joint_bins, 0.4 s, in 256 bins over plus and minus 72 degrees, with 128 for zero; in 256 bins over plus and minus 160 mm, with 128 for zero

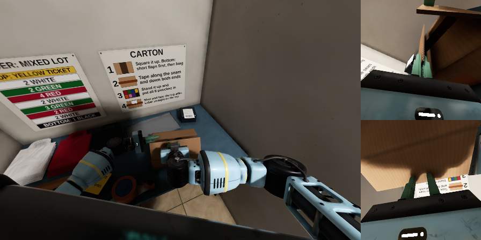R joints 68 6 -95 104 -2 -84 87, 445 99 174, 84 25 -48, -28 96 0, 30. L joints 23 35 -22 79 126 -49 18, 511 210 127, 49 -87 -8, -34 -10 -93, 2. Torso joints 518. Base. Head 9 41. Camera 94 13 650, 74 11 -66, 15 -99 0

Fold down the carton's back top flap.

125 122 123 101 104 146 141 70 128 128 128 128 128 128 128 0 128 128 128 128 128 128
